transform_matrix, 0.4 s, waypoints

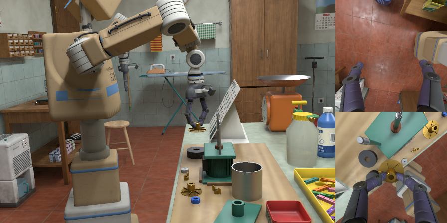R 396 -186 186, 0 -1 -100, -86 -51 1, 17, tips 0 -17 146, 0 17 147. L 167 714 232, 0 0 -100, 0 -100 0, 126, tips 0 75 146, 0 -74 147. Base. Camera 117 -1365 470, 14 97 -19, 99 -15 -5
right matrix: 0.505 -0.863 -0.003 0.396 -0.863 -0.505 -0.006 -0.186 0.004 0.006 -1.000 0.186; gripper: 0.017; thumb: 0.000 -0.017 0.146; index: 0.000 0.017 0.147
left matrix: 1.000 0.001 -0.002 0.167 0.001 -1.000 -0.001 0.714 -0.002 0.001 -1.000 0.232; gripper: 0.126; thumb: 0.000 0.075 0.146; index: 0.000 -0.074 0.147
base: 0.000 0.000 0.000

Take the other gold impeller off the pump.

right matrix: 0.505 -0.863 -0.001 0.379 -0.863 -0.505 -0.003 -0.152 0.002 0.002 -1.000 0.100; gripper: 0.003; thumb: 0.000 -0.003 0.141; index: 0.000 -0.003 0.139
left matrix: 1.000 0.001 -0.001 0.166 0.001 -1.000 -0.002 0.714 -0.001 0.002 -1.000 0.231
